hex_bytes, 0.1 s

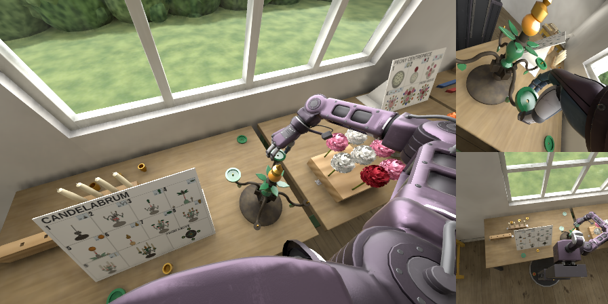R 186 501 337, -2 100 -4, -92 -3 -39, 49, tips 12 8 104, 20 69 105, 5 69 105, -9 36 47, -18 35 42. Base. Camera 697, 0 82 57, 100 0 0

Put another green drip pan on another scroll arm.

7FE80081C800800800944800800800800800800800800800800800800800800800800800800
